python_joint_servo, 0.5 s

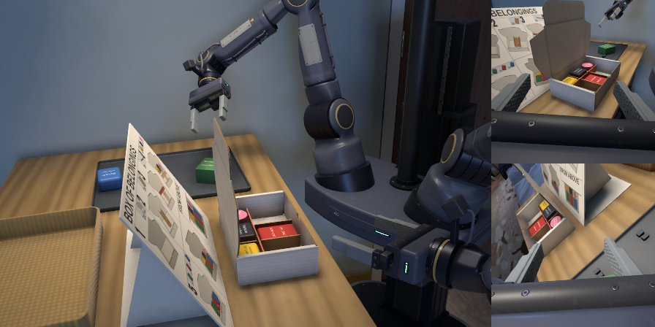R joints 3 -2 -54 109 -134 -78 -93, 350 -373 189, 59 63 -50, 46 -78 -43, 80. L joints 34 41 13 78 51 93 49, 509 220 172, 3 -100 -7, -99 -2 -13, 110. Torso joints 388. Base. Camera 1075 589 586, -61 -69 -40, -74 67 -4
right.servo_j([0.045, -0.032, -0.934, 1.907, -2.334, -1.365, -1.618])
right.gripper.move(0.080)
left.servo_j([0.592, 0.707, 0.220, 1.370, 0.893, 1.630, 0.860])
left.gripper.move(0.110)
torso.move(0.388)
base.move(0.000, 0.000, 0.000)

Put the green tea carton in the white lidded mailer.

right.servo_j([-0.028, 0.123, -0.953, 1.817, -2.674, -1.047, -1.638])
right.gripper.move(0.083)
left.servo_j([0.593, 0.706, 0.221, 1.371, 0.893, 1.631, 0.859])
